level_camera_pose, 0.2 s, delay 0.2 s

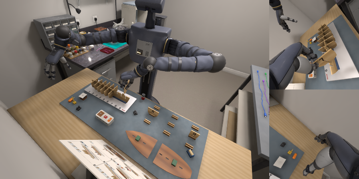R -405 436 594, 0 100 0, -46 0 -89, 96, tips 15 -12 123, 21 106 124, 4 106 125, -13 107 122, -28 104 102. L -28 500 565, -16 98 -13, 94 11 -31, 0, tips 15 -39 124, 23 -54 125, 6 -54 125, -10 -43 56, -22 -42 51. Base. Camera 671, 4 67 74, 100 -6 0
R399609399500600500454500411096t500500500i500500500m500500500r500500500l500500500 L493625391484598487594511469000t500500500i500500500m500500500r500500500l500500500 B500500500

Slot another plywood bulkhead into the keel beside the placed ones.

R399609399500600500455500411096 L476630397480598491584512447000t501487496i498507497m500506497
